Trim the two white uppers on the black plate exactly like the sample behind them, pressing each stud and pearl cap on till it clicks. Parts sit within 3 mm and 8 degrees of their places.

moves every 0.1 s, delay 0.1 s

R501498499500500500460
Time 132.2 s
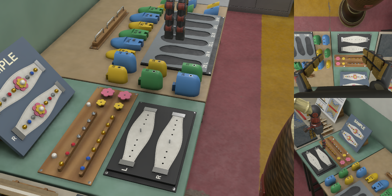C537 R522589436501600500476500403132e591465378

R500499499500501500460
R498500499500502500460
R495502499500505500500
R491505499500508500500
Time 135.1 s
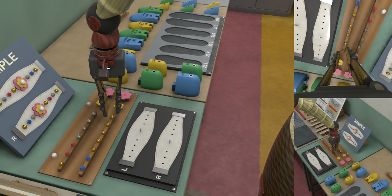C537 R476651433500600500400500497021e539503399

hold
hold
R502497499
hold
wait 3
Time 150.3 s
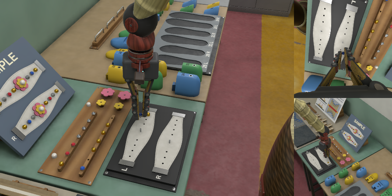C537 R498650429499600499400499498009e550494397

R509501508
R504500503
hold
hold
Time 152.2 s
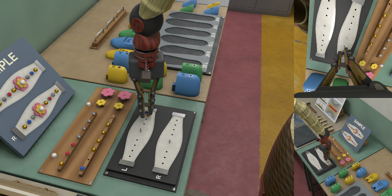C537 R501653432500600500400500497009e551495399

R501506500
R501504500
R501504500
R501506499
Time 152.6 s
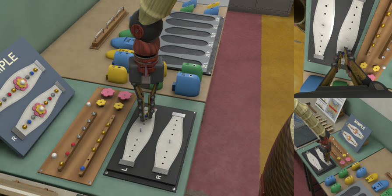C537 R501656432500600500400500497009e550497401

R501509499
R500510499
R501512500
R501513500
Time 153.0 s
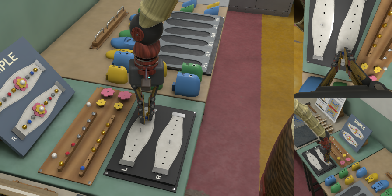C537 R501658432500600500400500497009e548499401

hold
hold
hold
R501508499
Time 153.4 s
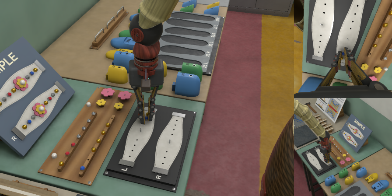C537 R501658432500600500400500497009e548500402

R501504499
R501501499
R501499499
R501497499
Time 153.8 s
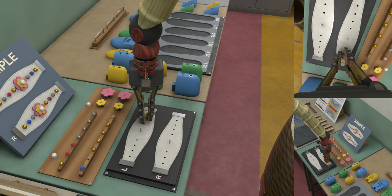C537 R501658432501600500400501497009e548499401

R501495499
hold
hold
R501495499500500500512
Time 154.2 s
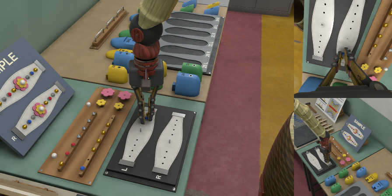C537 R501658432500600500400500497009e549499401

hold
hold
hold
R501499499
hold
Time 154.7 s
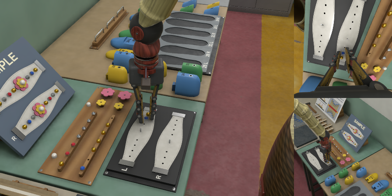C537 R501657432500600500400500497021e549498401

R500497500
R501493500
R501488499
R500484499
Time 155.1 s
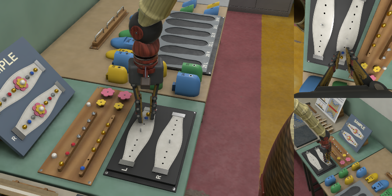C537 R501656432500600500400500497021e549498401

R495483499
R488486498
R478491497
R468495497
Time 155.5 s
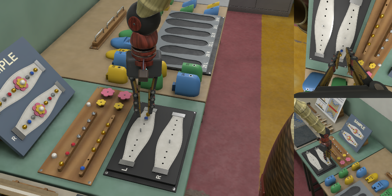C537 R499650431500600500400500497021e551495399

R460497497
R453499496499501501500
R449499497
R451500496500500501500
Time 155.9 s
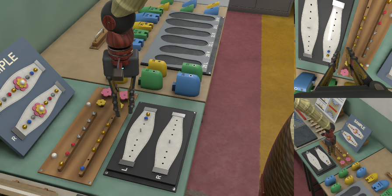C537 R482650431501600499400501498021e543500398

R457501496
R464503497
R474504498
R484503499
